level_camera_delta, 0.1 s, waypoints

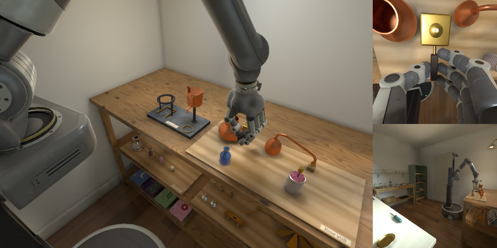R 189 442 531, 12 99 3, 74 -7 -67, 8, tips 0 -18 176, 30 13 178, 0 13 178, -30 13 178. Camera 572, -1 60 80, 100 1 0

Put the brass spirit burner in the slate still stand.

R500495500500500500492t500519492i500491496m500489496r500491497
